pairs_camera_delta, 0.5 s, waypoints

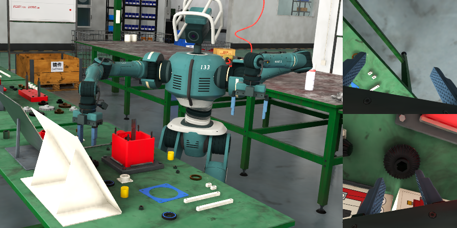R -331 107 1858, -6 97 23, 89 15 -42, 52. L 301 -1 1851, -7 97 23, 96 12 -25, 110. Base. Camera 654, 6 -97 -23

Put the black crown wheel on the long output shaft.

R: position x=+1 y=+61 z=+13 rotation rx=-0.4 ry=-0.5 rz=-0.2 | L: position x=+0 y=+0 z=+0 | base forward=+0 left=+0 turn_left=+0.0
